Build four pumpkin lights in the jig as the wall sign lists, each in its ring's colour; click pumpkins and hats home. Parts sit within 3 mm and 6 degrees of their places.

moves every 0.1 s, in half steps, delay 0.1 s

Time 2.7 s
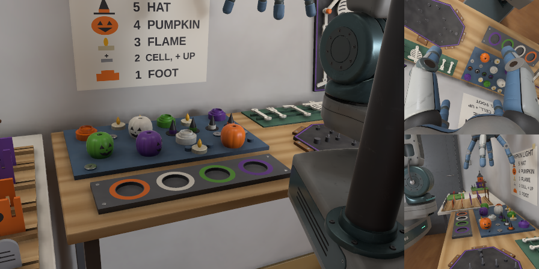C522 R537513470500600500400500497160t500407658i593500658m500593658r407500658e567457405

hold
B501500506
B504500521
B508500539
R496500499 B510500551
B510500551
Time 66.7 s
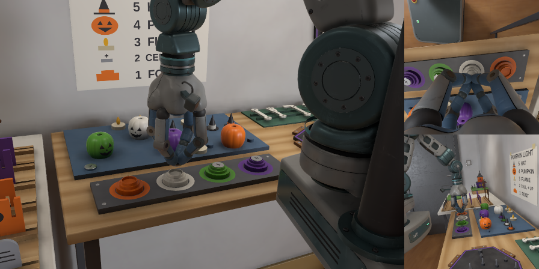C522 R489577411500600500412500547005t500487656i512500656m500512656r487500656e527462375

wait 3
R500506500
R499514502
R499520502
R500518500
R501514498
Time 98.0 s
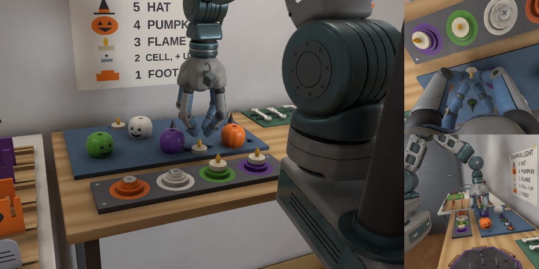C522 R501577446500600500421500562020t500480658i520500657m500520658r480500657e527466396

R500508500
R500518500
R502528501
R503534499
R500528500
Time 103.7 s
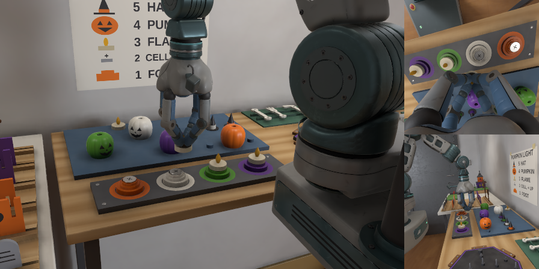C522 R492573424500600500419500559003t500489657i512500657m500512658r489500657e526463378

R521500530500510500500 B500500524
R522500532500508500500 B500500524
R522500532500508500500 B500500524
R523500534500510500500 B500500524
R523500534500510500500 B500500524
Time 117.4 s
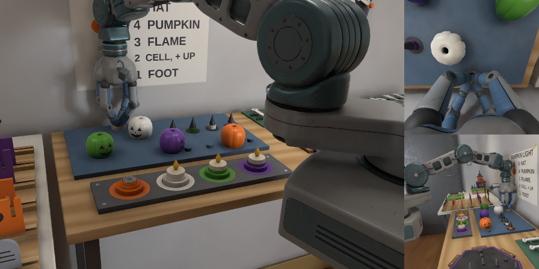C522 R448584478500600500408500539004t500489658i512500658m500512658r487500658e494498426

Ri483500490m500479488
hold
R500496500
R500482500
R502462497
R504440486
R510438466
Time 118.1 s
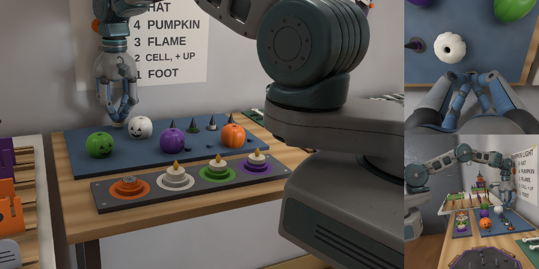C522 R448581477500600500408500539003t500489658i511500657m500511658r489500657e495496425

R519456436e515446438
R526480409e518444418
R529492394e521444411
R533498392e525446411
R534500391e526454414
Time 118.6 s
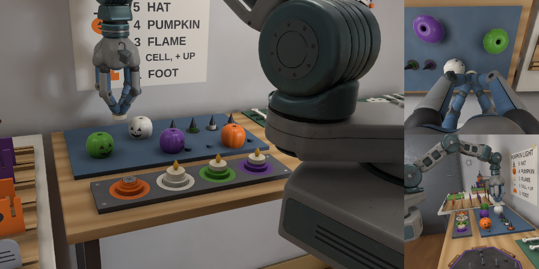C522 R453571459499600500408499539003t500489658i511500657m500511658r489500657e499481409

R532500389
R532500389
R534500391
R533498392
R531498391
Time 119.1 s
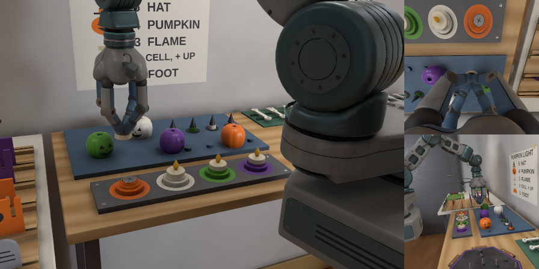C522 R461571430499600500408499539003t500489658i511500657m500511658r489500657e506469386

R531500396
R528500406
R521500428
R515502452
R505506477
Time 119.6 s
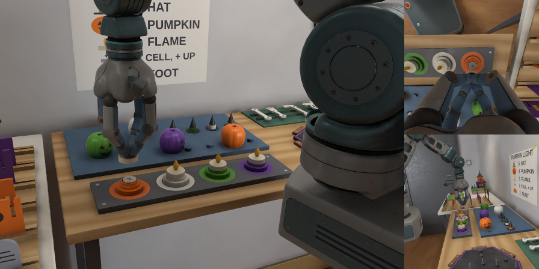C522 R468571405500600500408499539003t500489658i511500657m500511658r489500657e514462369

R502508494
R500514500
R500514500
R500510500
hold
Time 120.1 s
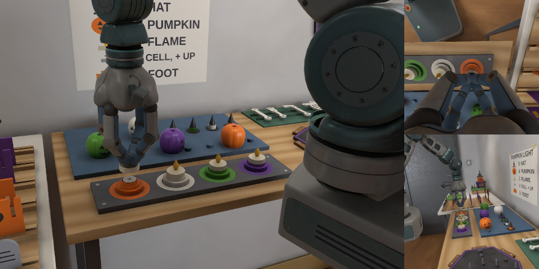C522 R468573402500600500408500539003t500489658i511500657m500511658r489500657e513463368

hold
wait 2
R500508500
R500518500
R500524500e489516505
R499524502
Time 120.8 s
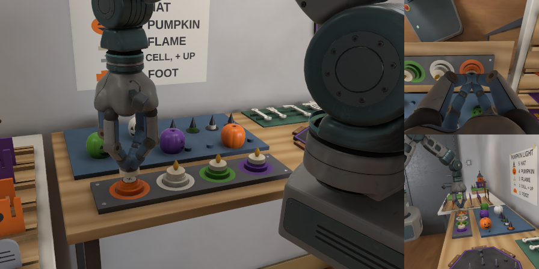C522 R468575402500600500408500539003t500489658i511500657m500511658r489500657e512463369

R500522500
R500518500
R500510500
hold
R500504500
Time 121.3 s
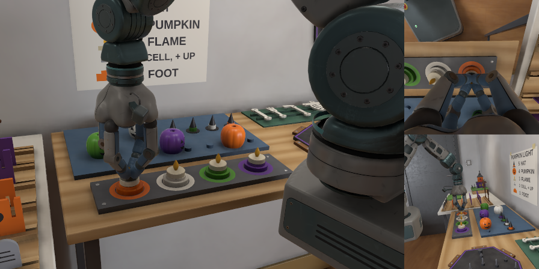C522 R468580402500600500408500539003t500489658i511500657m500511658r489500657e510466370

R500500500
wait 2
Rt500507497i492500496m499489495r509500495
Rt500499500i501500500m500499500r500500501
Rt500498500i502500500m500502500r498500500
Rt500496500i504500500m500504500r496500500
Rt500489499i510500500m500511499r490500499
Rt500476499i523500500m500524498r476500499
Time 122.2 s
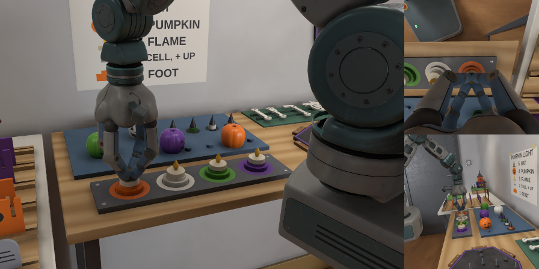C522 R468580402500600500408500539009t500486658i514500657m500514659r486500658e511466370

Rt500470499i531500500m500530498r469500499
Rt500478500i524500500m500523499r477500500
hold
Ri505500500
hold
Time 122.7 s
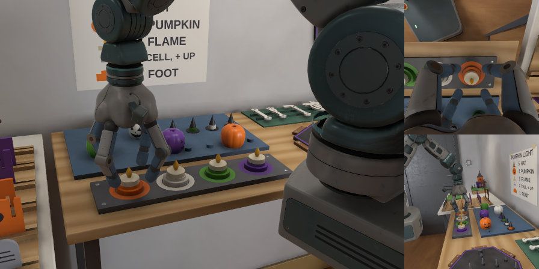C522 R468580402500600500408500539069t500456658i544500657m500544657r456500657e510466370

hold
R500492500
R500476500
R502462501
R502458504
R505466518
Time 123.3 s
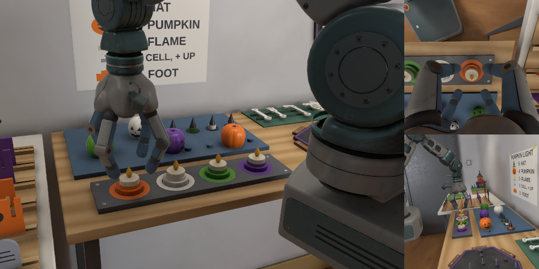C522 R468575402500600500408500539070t500456658i544500658m500545657r456500657e512464369

R513482542
R526496570
R534500594
R536500605
R538500609
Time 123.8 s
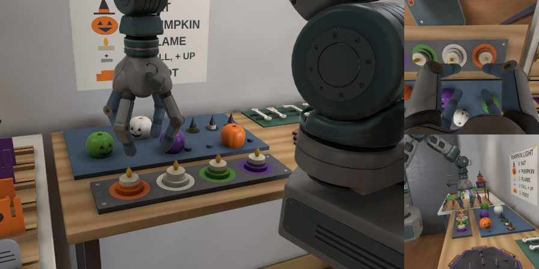C522 R474571418500600500408500539070t500456658i544500658m500545657r456500657e515463375

R538500606e504516560
R537500604
R531500587
R520500564
R512502537
